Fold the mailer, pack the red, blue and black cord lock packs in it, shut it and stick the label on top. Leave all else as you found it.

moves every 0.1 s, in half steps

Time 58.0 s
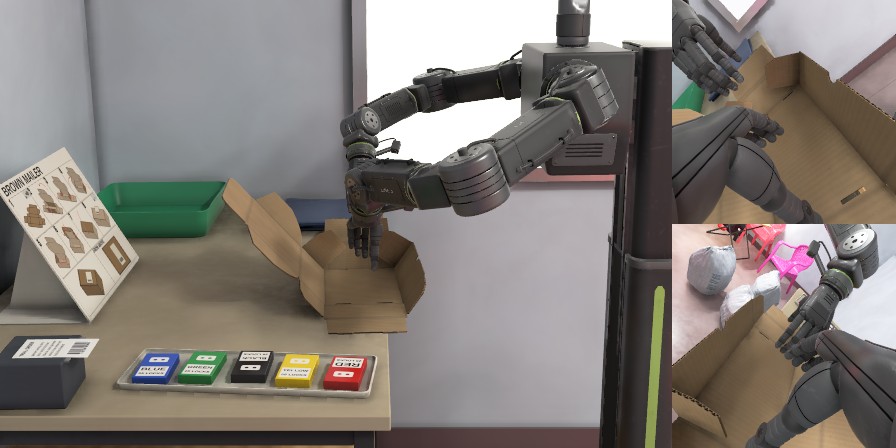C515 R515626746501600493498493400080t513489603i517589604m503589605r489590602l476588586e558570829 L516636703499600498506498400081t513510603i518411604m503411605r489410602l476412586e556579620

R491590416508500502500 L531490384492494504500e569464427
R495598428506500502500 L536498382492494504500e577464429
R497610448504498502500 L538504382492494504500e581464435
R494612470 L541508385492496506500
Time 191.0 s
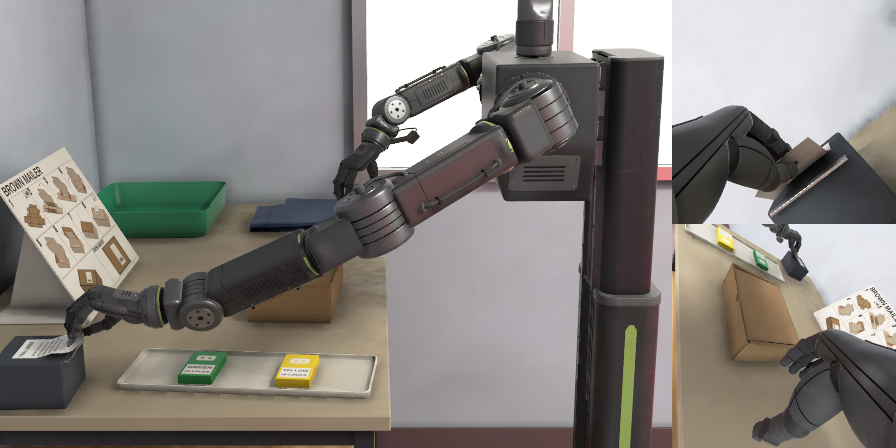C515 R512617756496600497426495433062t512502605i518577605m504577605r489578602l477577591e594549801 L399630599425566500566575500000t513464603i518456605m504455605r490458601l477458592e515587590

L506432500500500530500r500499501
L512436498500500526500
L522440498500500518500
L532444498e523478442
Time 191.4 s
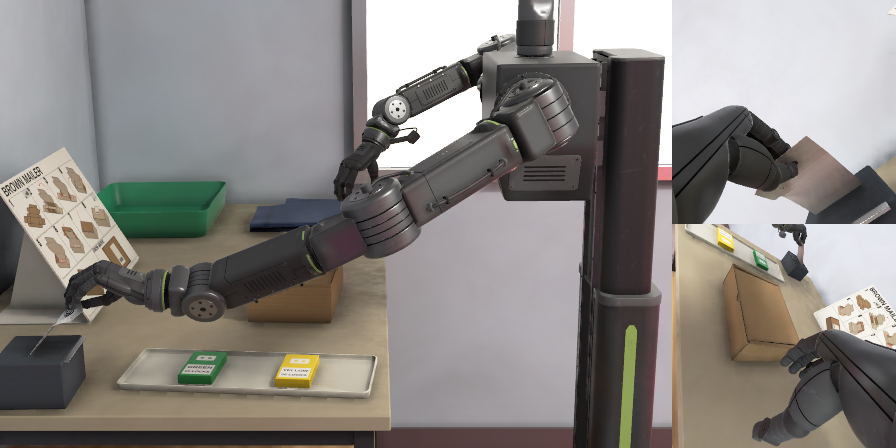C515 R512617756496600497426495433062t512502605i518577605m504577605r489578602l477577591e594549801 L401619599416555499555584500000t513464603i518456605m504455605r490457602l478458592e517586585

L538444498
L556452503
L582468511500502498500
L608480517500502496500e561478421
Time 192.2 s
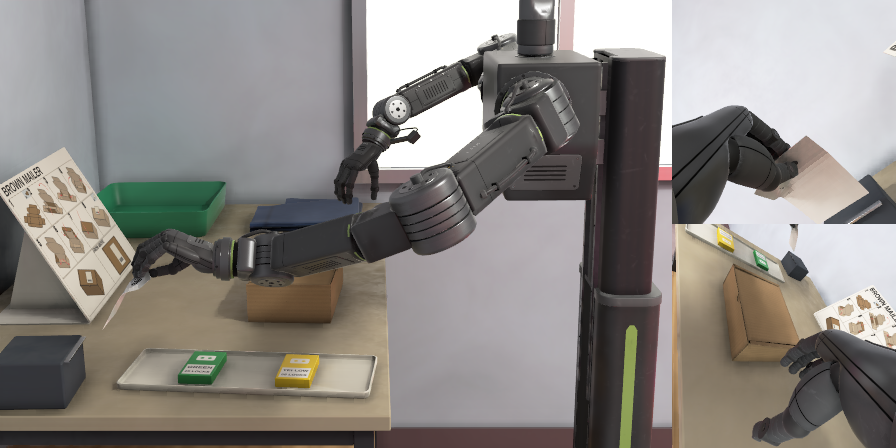C515 R512617756496600497426495433062t512502605i518577605m504577605r489578602l477577591e594549801 L427609603417555499555583500000t513464603i518456605m504455605r490457602l478458592e533578562

hold
L502500500
hold
hold
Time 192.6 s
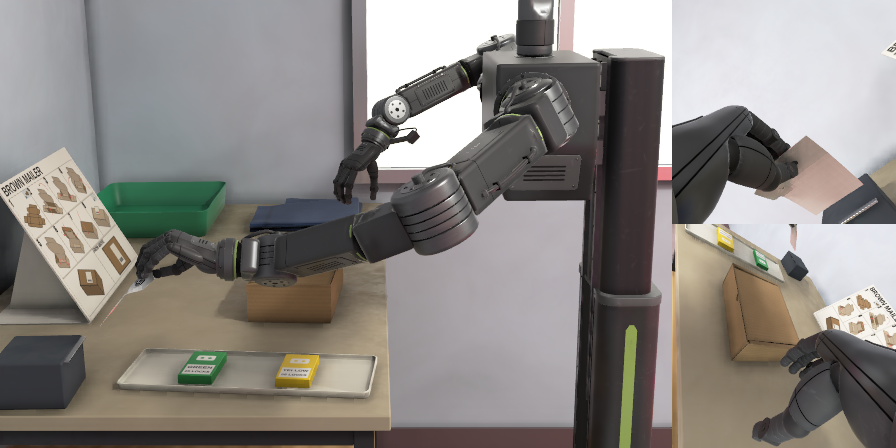C515 R512617756496600497426495433062t512502605i518577605m504577605r489578602l477577591e594549801 L427610603417556500556583500000t513464603i518456605m504455605r490457602l478458592e533578561

B495495497
B487487492
L506496504500500500500 B478479486
B470471481
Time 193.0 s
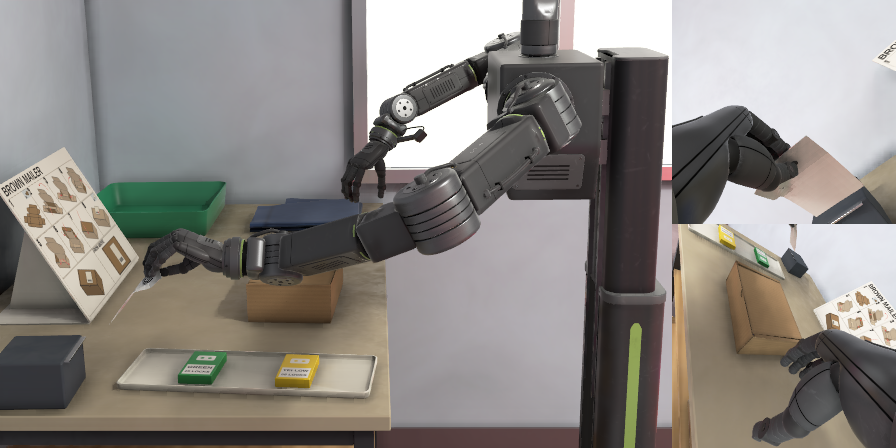C515 R518617761496600497424495435062t512502605i518577605m504577605r489578602l477577591e602548805 L430611610417556502556583499000t513464603i518456605m504455605r490457602l478458592e537578567

B462464477
B457459474
B454456472
B453455471
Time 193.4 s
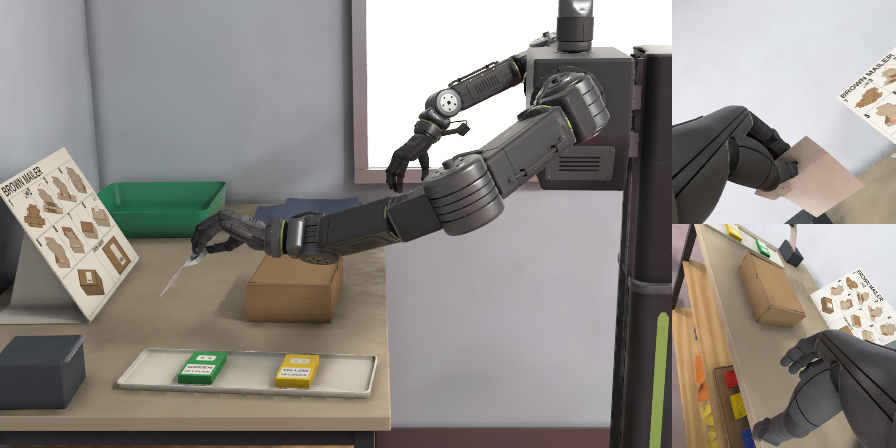C515 R545617783496600497420495441062t512502605i518577605m504577605r489578602l477577591e631549820 L446610639417556508556583495000t513464603i518456605m504455605r490457602l478458592e547578588

B453456471
B456458473
B461462476
B467469480
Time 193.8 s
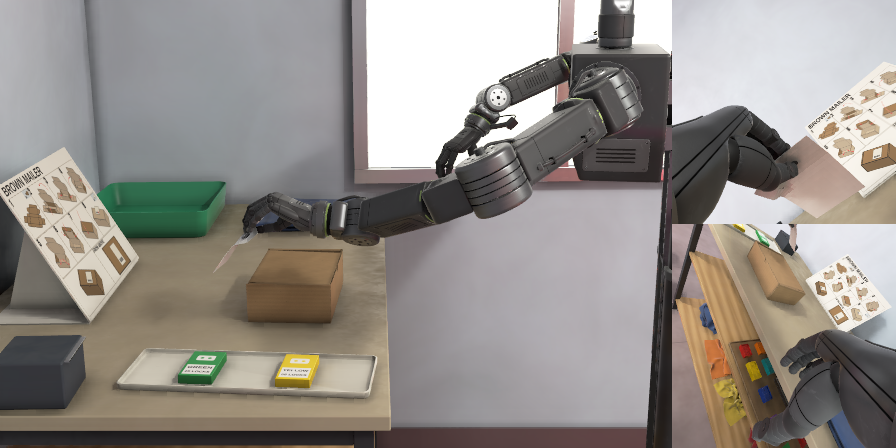C515 R574617804495600497415494447062t512502605i518577605m504577605r489578602l477577591e662549834 L464609669418556514555583490000t513464603i518456605m504455605r490457602l478458592e561578609

B475477484
B484485490
hold
Lt502491497m500504498
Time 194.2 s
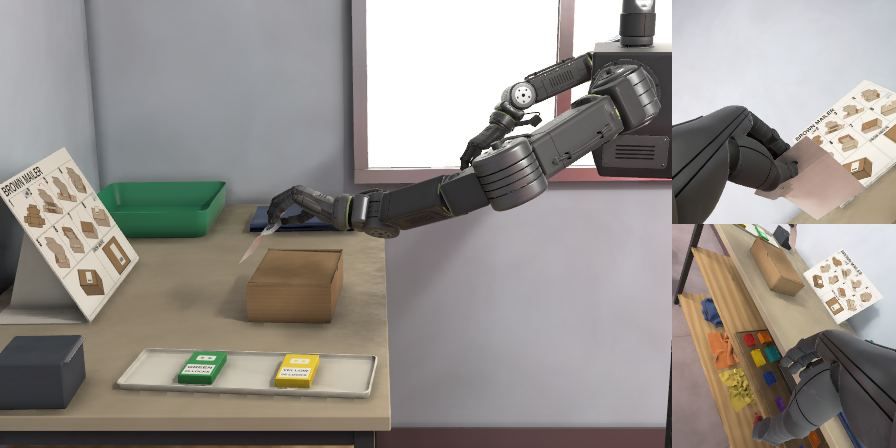C515 R586617811495600497413494450062t512502605i518577605m504577605r489577602l477577591e675549838 L472609680419556517554583488000t513464603i518456605m504455605r490457602l478458592e567578617

hold
hold
hold
hold
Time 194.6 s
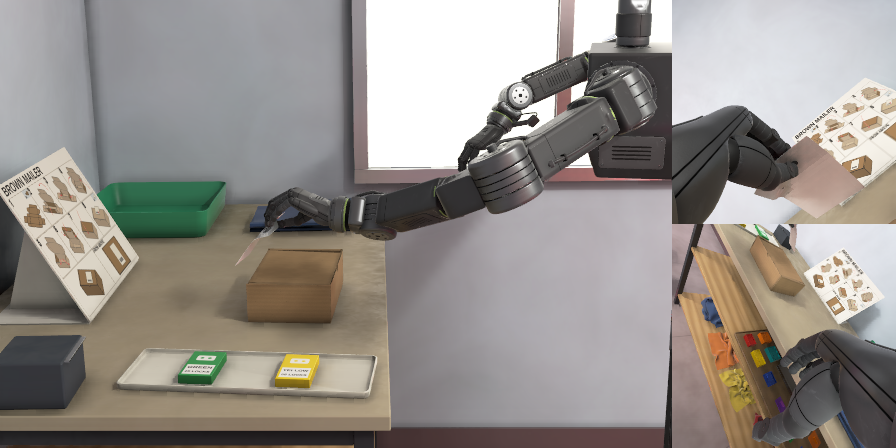C515 R585617811496600497414495450062t512502605i518577605m504577605r489578602l477577591e675549838 L471610679419556517555583488000t513464604i518456605m504455605r490457602l478458592e566578616

hold
hold
hold
hold
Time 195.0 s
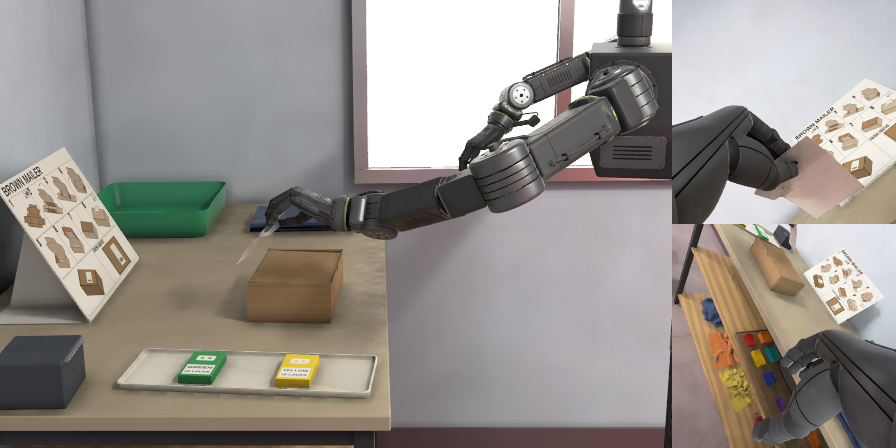C515 R585617811496600497414495450062t512502605i518577605m504577605r489578602l477577591e675549838 L471610679419556517555583488000t513464604i518456605m504455605r490457602l478458592e566578616

hold
L524502534500496502500
L543506569502492506500
L559508597502488508500
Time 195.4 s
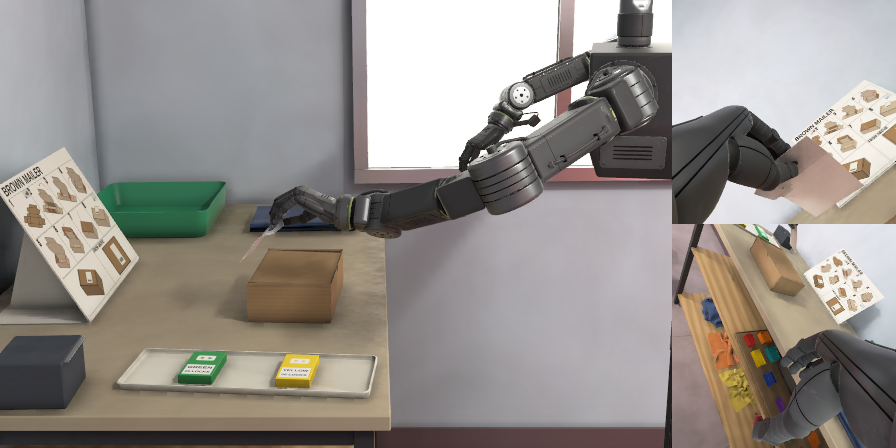C515 R585617811495600498414495450062t512502605i518577605m504577605r489578602l477577591e675549838 L474610683418555516554584490000t513464604i518456605m504455605r490457602l478458592e566579618

L561508603502488508500e475538560
L563510605500488508500e473538568
L559508597500488506500e479544570
L543506569
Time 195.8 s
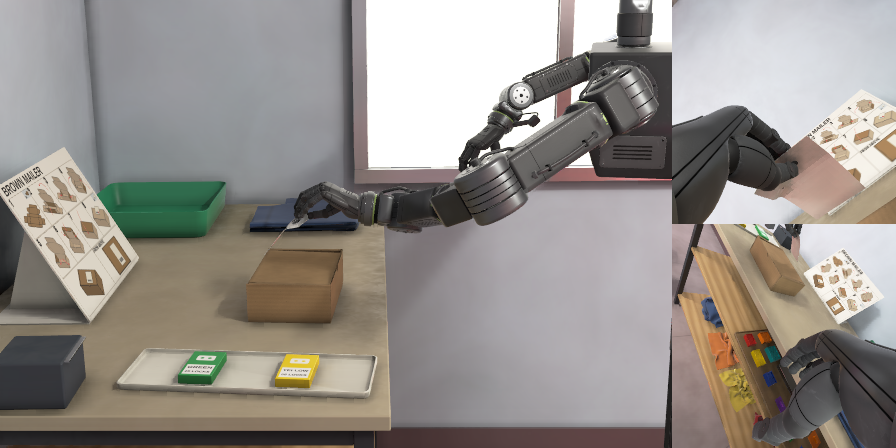C515 R585617811496600497414495450062t512502605i518577605m504577605r489578602l477577591e675549838 L484612701414551510551586494000t513464604i518456605m504455605r490457602l478458592e562586629

L524502534502496502500
hold
hold
hold
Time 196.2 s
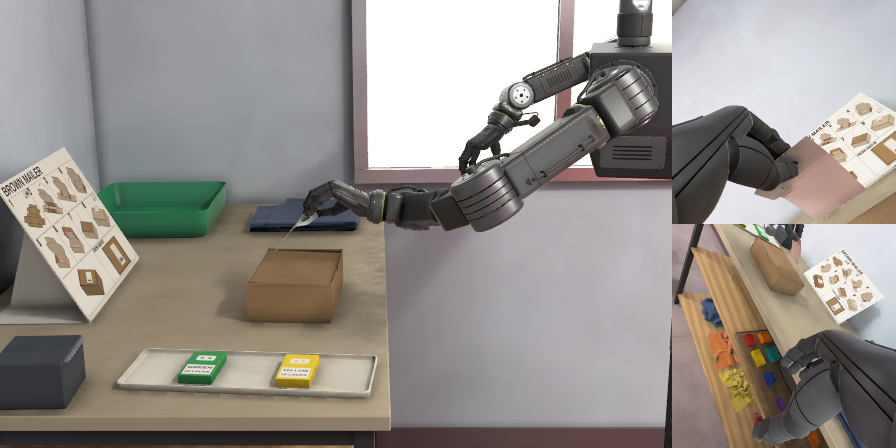C515 R585617811495600497414495450062t512502605i518577605m504577605r489578602l477577591e675549838 L487612706414550508550587495000t513464604i518456605m504455605r490457602l478458592e561589632

hold
R468504472498496502500 L494512498
R437508445496492504500 L488524500
R409510425496490506500 L482534500
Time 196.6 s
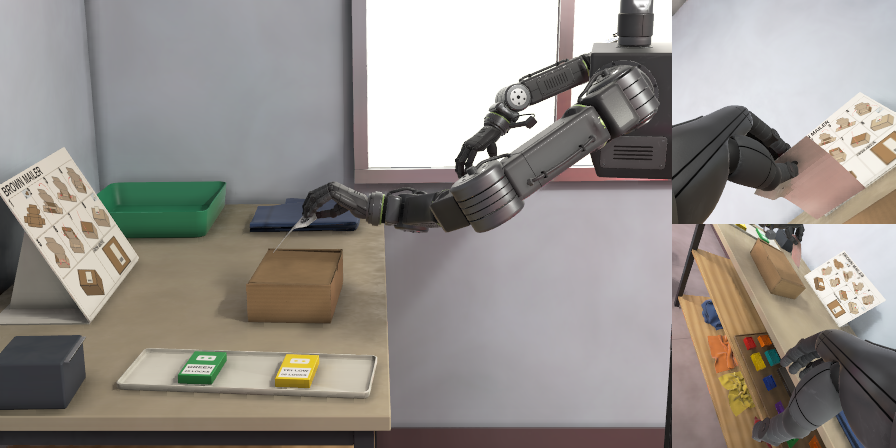C515 R581618807495600496415494448062t512502605i518577605m504577605r489578602l477577591e670553840 L486614706414550509550587495000t513464604i518456605m504455605r490457602l478458592e561590633

R401510421496490508500 L484536500500502500500
R401510419496490508500 L492536498
R403508419494490508500 L504536496
R405508417494490508500 L512536496500500498500i499510496
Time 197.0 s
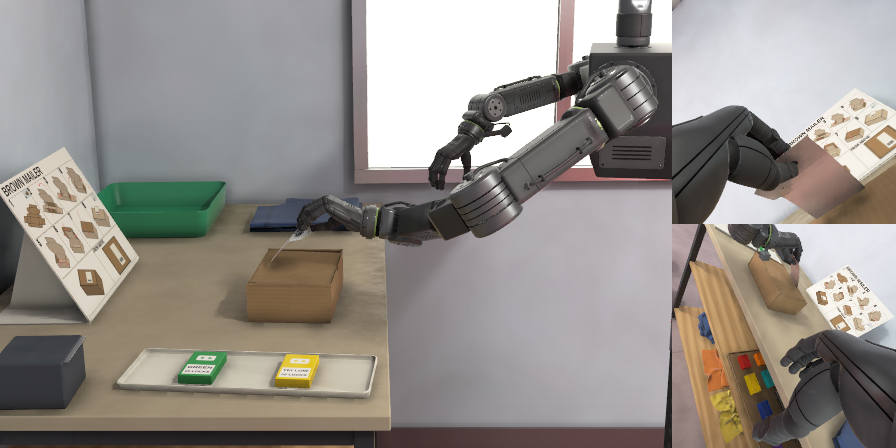C515 R564620794492599493418489443062t512502605i518577605m503577605r489578602l477577591e652567842 L484620706414550509550587495000t513464604i518456605m504455605r490457602l478458592e562593635

R403510417494490510500 L520534496500500496500
R403510419494490510500e388560471 L522534496500500494500
R403510419496490510500e388552463 L524534496498500494500
R401510419496490508500e391544457 L522534496498500490500
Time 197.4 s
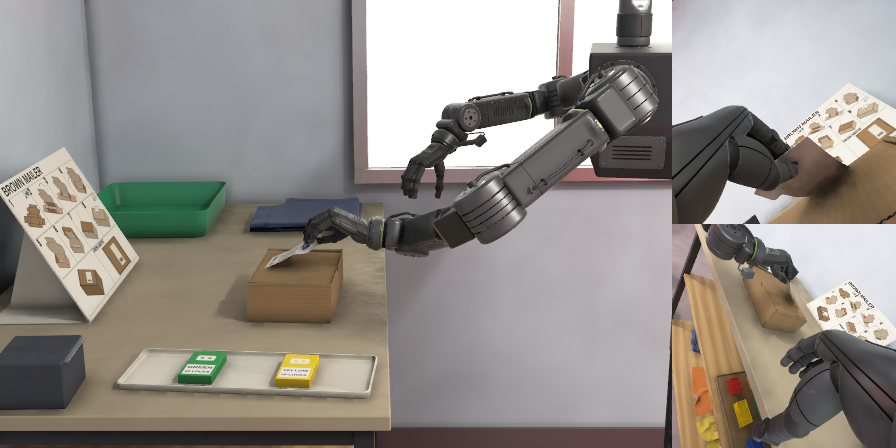C515 R547622780488599489422484439062t512502605i518577605m503577605r489578602l477577591e633577837 L487627705415553509552585495000t513464604i517456605m504455605r490457602l478458592e563595635

R403510417496490508500 L520532496498500488500
R401510419494490508500 L518534496498500484500
R403512419494488510500 L518532498498500484500
R403510419494488510500 L514522498
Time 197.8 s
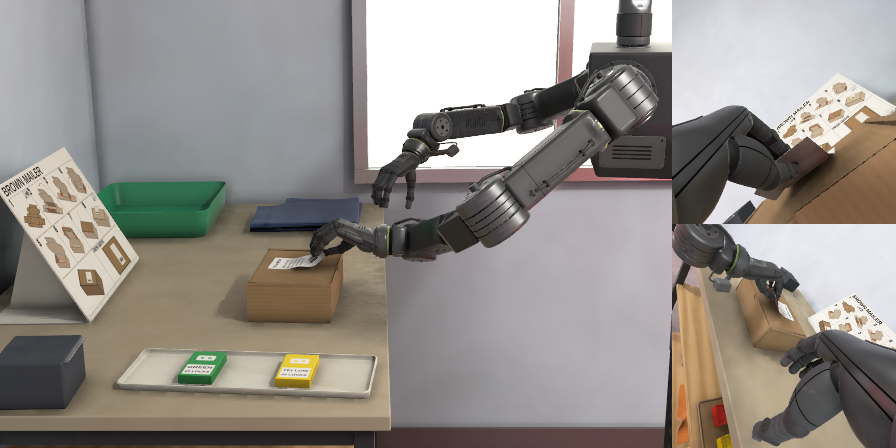C515 R530624766486598484427479435062t512502605i518577605m503577605r489578602l477577591e615584828 L490633705420559508559580494000t512464604i517456605m504455605r490457602l478458592e564596634

R403510419496490510500 L508510498500500494500
R403510419496490510500
R401510421496490510500
R401510421494490508500 Lm500503498r500502499
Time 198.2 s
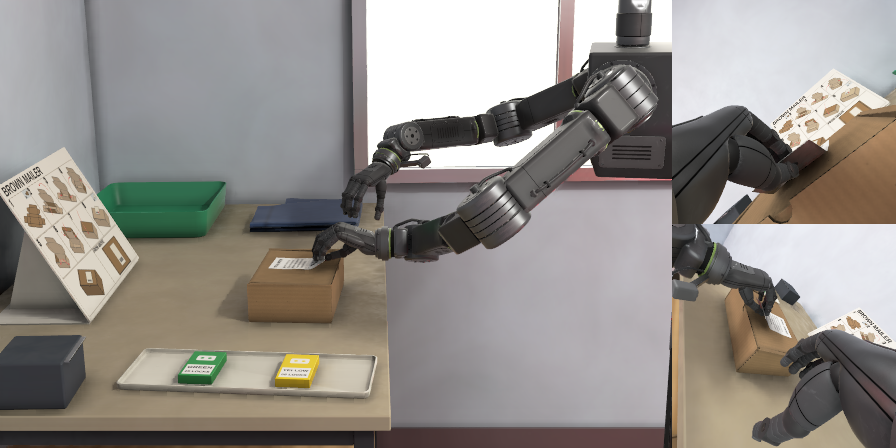C515 R512626752482596480433474431062t512502605i518577605m503577605r489577602l477577591e600588813 L491635705422561508561579494000t513465604i517456605m504455605r490457602l478458592e565596634

R405516421496492508500
R421536425496494508500
R441556435498496506500
R467560458 L504498500
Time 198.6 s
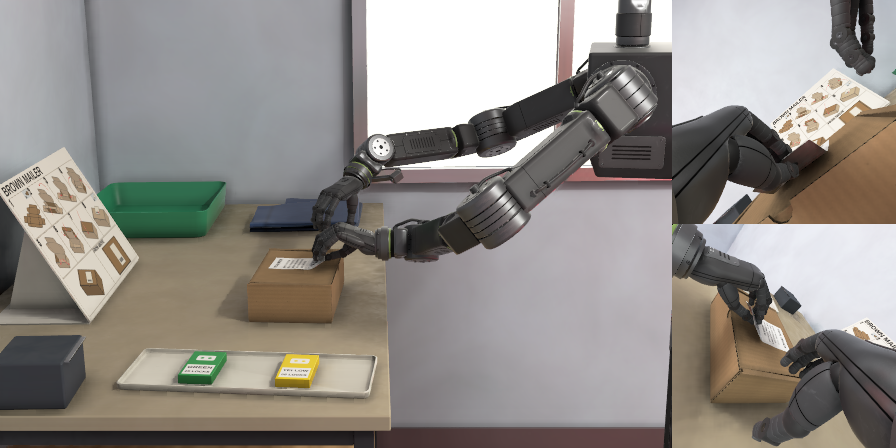C515 R498632739481595476437470428062t512502605i518577605m503577605r489578602l477577591e588591794 L491635705422562508561579494000t513465604i517457605m503455604r490457602l478458592e565596634

R484550480
R496540496
R502534502
R504522502
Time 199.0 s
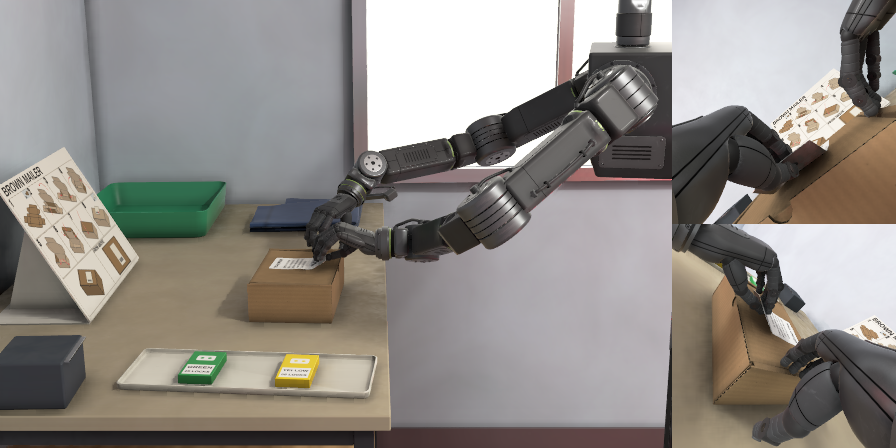C515 R495639736480595476438469428063t512502605i518577605m504578604r489578602l477577591e587593787 L491634705422561508561579494000t513465604i517456605m503455604r490457602l478458592e565596634

R504518502
hold
Rm500496502
hold
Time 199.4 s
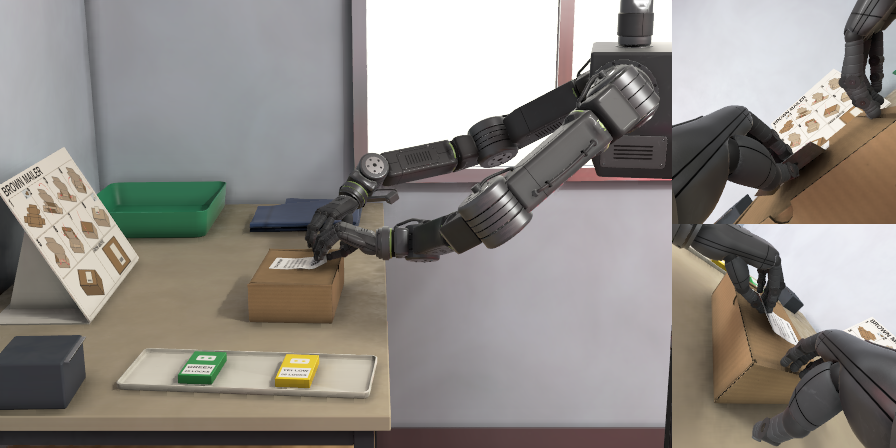C515 R496639736478594475438467429064t512502605i518577605m504579604r489578602l477577591e587594787 L491634705421561508561579494000t513465604i517456605m503455604r490458601l478458592e565596634

Rm499495503
L498496500498500492500t501494498i500505498m500502499e492490500
Rm499495503 L494492502498500480500t501500500i500501500m500501500r500501500e486478496
Rm500494503 L490490502496500468500t500501500i500499500m500499500r500499500l500499500
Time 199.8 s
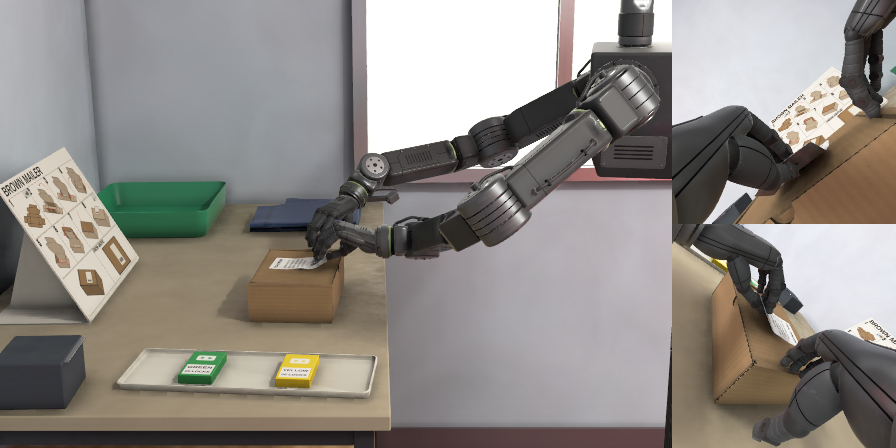C515 R496639736478594475438467429064t512502605i518577605m503579605r489578602l477577591e587594787 L491634705424564508564576493000t513466604i517456605m503455605r490458601l478458592e564595634

L488492502497500460500t500502500i500498500m500498500r500498500l500498500
L486492502495500458500t500500499i500499500m500499500r500499500l500499500
Rm500493502 L486494502497500458500t500501500i500499500m500499500r500499500l500499500
Rm499493502 L486496502495500460500t500505500i500495500m500495500r500494500l500495500
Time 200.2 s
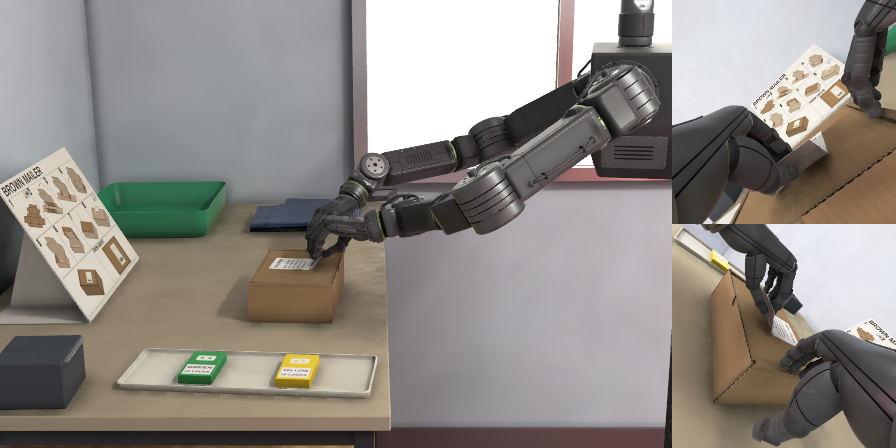C515 R496639736477594475438466429063t512502605i518577605m504578605r489578602l477577591e587594787 L489633705441581506580559492000t512467604i517455606m503454605r490456601l478457592e561590633

L486498502497500460500t500513500i500488499m500489500r500489500l499484500
L484498502497500460500t500508500i500494500m500494500r500493500l499491500
Rm499493501 L486502502497500458500t500512500i500492500m500492501r500491501l499489500e478464514
Rm499492501 L486502502495500458500t501507500i500497500m500496501r500495501l500495500
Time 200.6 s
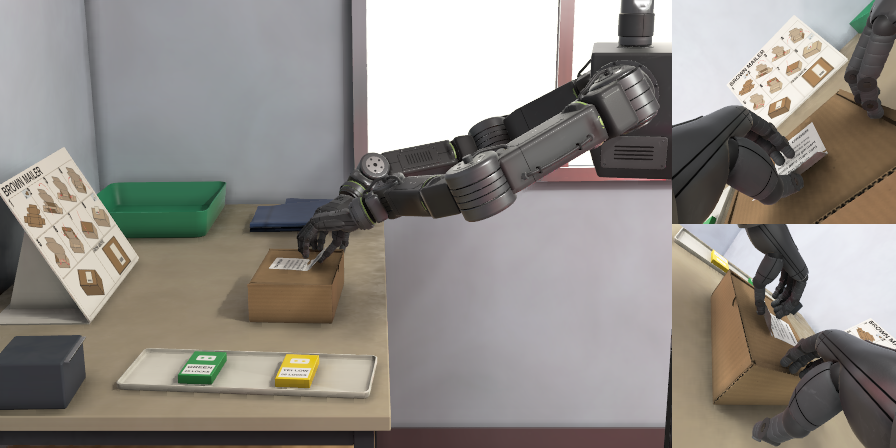C515 R496639736477594475438466429063t512502605i518577605m503578605r489577602l477577591e587594787 L487634705462592504592538491019t512477604i517446605m503445605r490447602l477445592e558585634

L488504502495500458500t501512500i500491500m500491501r500490500l500490500
Rm500492501 L488504502495500458500t501507500i500495500m500495500r500495500l500495500
L488506502497500460500t501510499i500492500m500492499r500491500l500492500
L488506502497500460500t500506500i500496500m500496500r500495500l500496500
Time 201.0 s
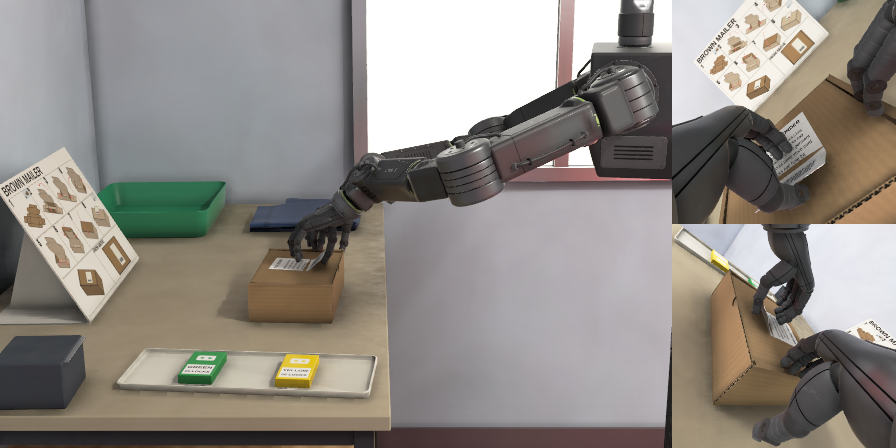C515 R495639736477594475438466429063t512502605i518577605m503577605r489578602l477577591e587594787 L486635705486599501598514490038t513488604i517438605m503437605r490438602l477436592e554580638

L490506502497500460500t500507499i500494500m500495500r500494500l500494500
L492504502496500466500t500500501
Lt500497501
Rm500492501 Lt500498501i500499500m500499500
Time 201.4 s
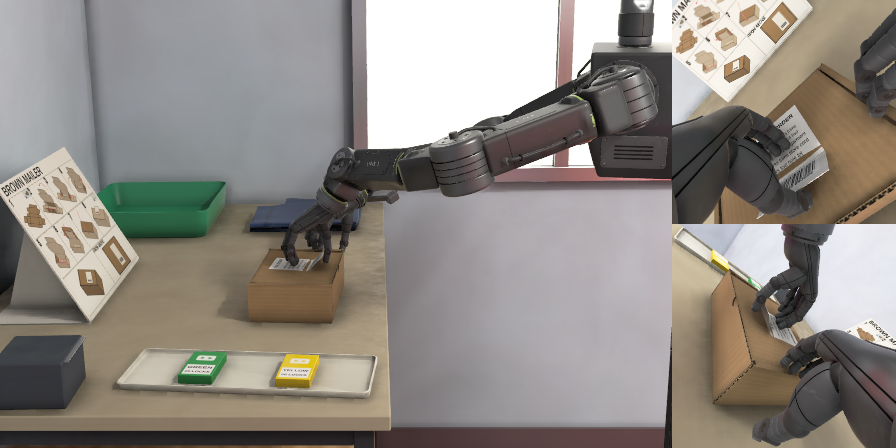C515 R495639736477594475438466429063t512502605i518577605m503578605r489578602l477577591e587594787 L485635705506600500599494490046t513492604i517434605m503433605r490432602l477430592e552578644

Rm500491501 Lt500492500i500504500m500502500
Lt501485498i500507499m500504499
Lt501485498
L502504500t500491499i500504500m500502500
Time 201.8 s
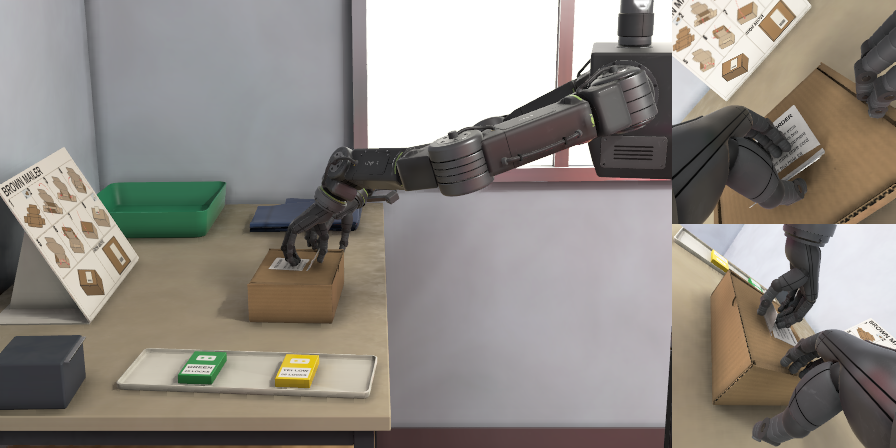C515 R495639736477594475438466429063t512502605i518577605m503577605r489578602l477577591e587594787 L485636705506600499599494490029t514479603i517439604m503436604r490432602l477430592e552578644

L510502500500502498500t500501501i500499501m500499501r500499500l500499500
Rm500491502 L518502498t499507501i500497501r500501500l500501500
L526504496500504498500t499515501i501490500m500493500r500496500l500497500
Rm500490502 L528504494498504498500t499507500i501498500m500499500r500503500l500501500e504496482
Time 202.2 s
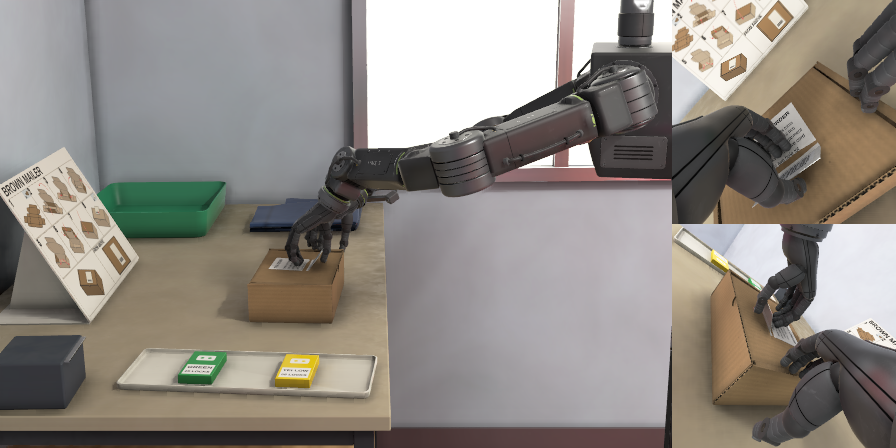C515 R495639736477594475438466429063t512502605i518577605m504578605r489578602l477577591e587594787 L488635705507600500599493489037t513483604i517434605m503434605r490432602l477430592e552578642

L528504494498504496500t500509500i501495500m500495500r500497500l500498500e504494482
L528504494498504496500t500503500m500499500r500499500l500500499e504496484
L528502494500506496500t500509500i500492500m500493500r500492500l501496500e506498480
Rm499490501 L530502494500506496500t500503500i500498500m500498500r500498500l500498500e506498480
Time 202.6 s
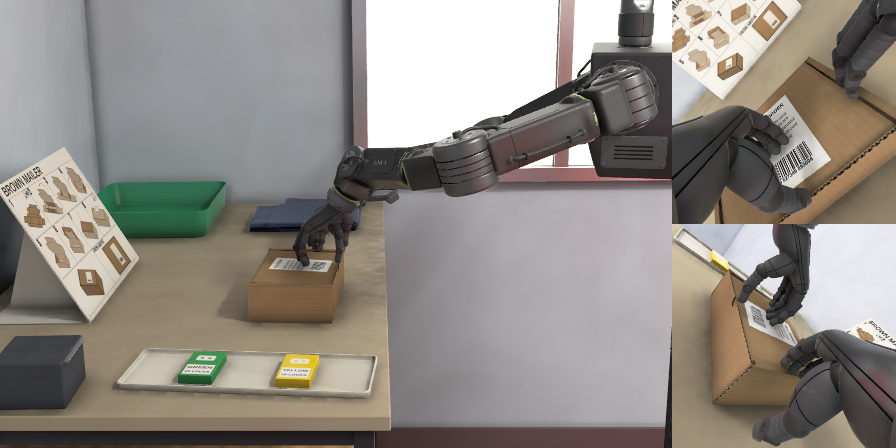C515 R495639736477594475438466429063t512502605i518577605m504577606r489578602l477577591e587594787 L492635704508600499599492486051t512492604i518426605m503430605r490429602l477428592e553577639

L528502494500506496500t500507500i500494500m500493500r500494500l500494499
L528502494498506496500t500508500i499493500m500491500r500493500l500493498
Rm500490500 L532502494498514496500i499492500m500490500
L536504494498522496500i500496500m501493500r500496500
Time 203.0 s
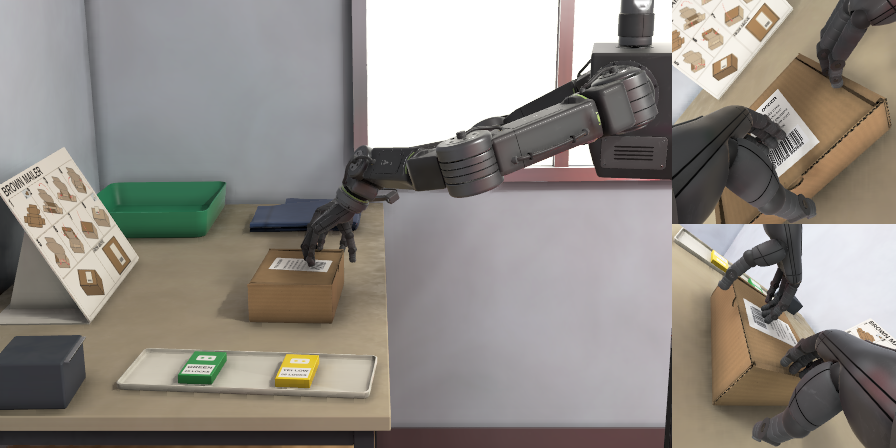C515 R495639736477594475438466429063t512502605i518577605m503577605r489578602l477577591e587594787 L497635703509600498598491482070t512500604i517417605m503419605r490421602l477421590e554576635

Rm500490500 L538504492500530498500i500502500
Rm500490501 L534504492500530498500l499498499
L508504496500524498500i500503500m501503501
L478502502500516498500m500504501
